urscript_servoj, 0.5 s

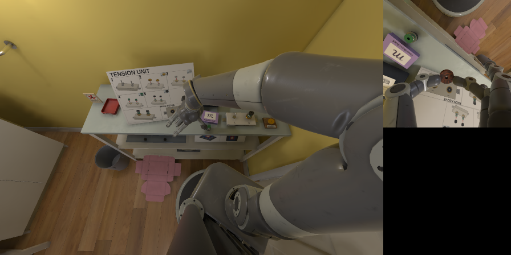R joints -18 7 45 130 -13 38 -103, 263 391 113, 6 22 -97, -92 38 3, 24, tips 0 -26 159, 30 95 177, 0 22 160, -30 94 177. Torso joints 685. Camera -8 190 713, 37 24 -90, 54 -84 0
servoj([-0.3081, 0.1212, 0.7807, 2.2669, -0.2274, 0.6578, -1.7928])
rq_move(214)
set_thumb([0.000, -0.026, 0.159])
set_index([0.030, 0.095, 0.177])
set_middle([0.000, 0.022, 0.160])
set_ring([-0.030, 0.094, 0.177])
set_torso([0.685])

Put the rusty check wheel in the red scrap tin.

servoj([-0.6954, 0.2047, 0.6980, 2.2075, -0.5366, 0.5339, -1.0728])
rq_move(238)
set_thumb([0.000, -0.017, 0.154])
set_index([0.030, 0.095, 0.176])
set_middle([0.000, 0.007, 0.153])
set_ring([-0.030, 0.094, 0.176])
